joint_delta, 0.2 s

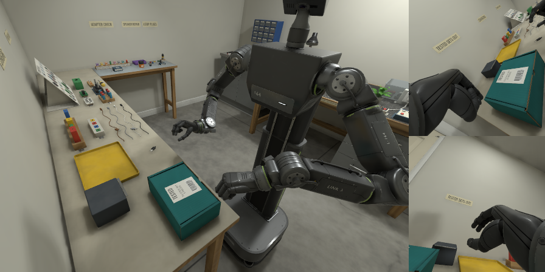R joints -19 48 -32 118 82 51 -31, 426 -218 157, 90 28 -34, 42 -32 85, 21, tips 12 22 105, 20 56 105, 5 57 105, -8 34 56, -18 33 50. L joints 20 50 -32 120 51 -44 4, 500 140 182, 28 -25 -93, -70 61 -38, 0, tips 18 -37 68, 14 -40 105, 6 -37 62, -9 -34 56, -19 -33 50. Torso joints 788. Base. Camera 776 367 627, -54 -62 -57, -78 63 4

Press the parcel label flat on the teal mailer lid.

R500500500500501500499501t500500500i500500500m500499500r500500500l500500500 L494541524505539511496500t500499500i500500500m500500500r500500501l500500500 B500500500
